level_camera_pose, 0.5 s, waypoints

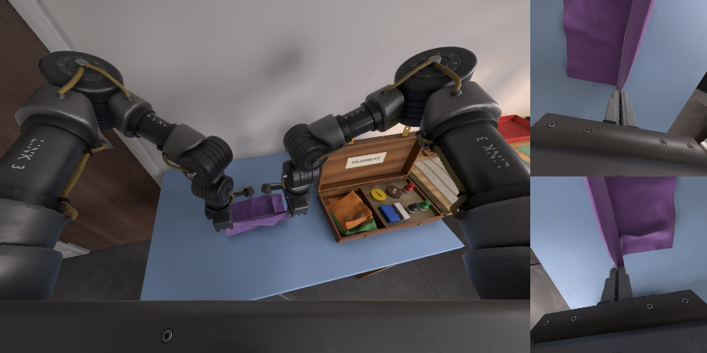R 87 548 283, 0 100 0, -21 0 98, 3. L -121 548 239, 0 100 0, 21 0 -98, 2. Base. Head 0 52. Camera 647, 0 78 62, 100 0 0
R522637321500600500479500598003 L470637310500600500521500402002 B500500500 E500500

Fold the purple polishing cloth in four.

R520639328500600500480500598002 L468639317500600500520500402001 B500500499
